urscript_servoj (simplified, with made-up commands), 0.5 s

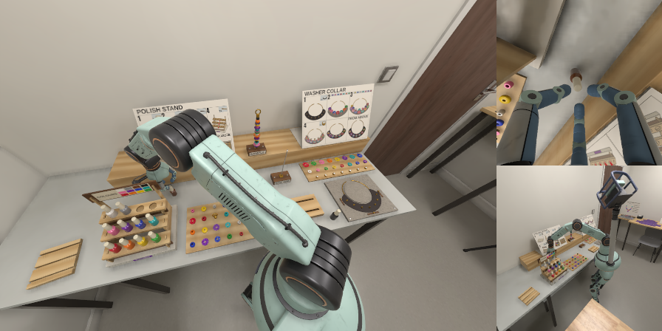R joints -13 51 71 -8 47 47, 629 127 904, 12 -6 -99, 87 -48 13, 30, tips 0 -23 146, 19 12 146, -20 12 147. Torso joints 307. Base. Head -43 49. Camera 27 157 1557, 48 -45 -75, -68 -73 0
servoj([-0.2285, 0.8869, 1.2421, -0.1450, 0.8252, 0.8257])
rq_move(202)
set_thumb([0.000, -0.023, 0.146])
set_index([0.019, 0.012, 0.146])
set_middle([-0.020, 0.012, 0.147])
set_torso([0.307])
set_base([0.000, 0.000, 0.0000])
set_head([-0.7508, 0.8510])

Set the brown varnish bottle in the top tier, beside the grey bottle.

servoj([-0.2281, 0.9488, 1.2310, -0.1524, 0.7748, 0.8360])
rq_move(232)
set_thumb([0.000, -0.015, 0.144])
set_index([0.010, 0.007, 0.143])
set_middle([-0.010, 0.006, 0.143])
set_head([-0.7489, 0.8512])
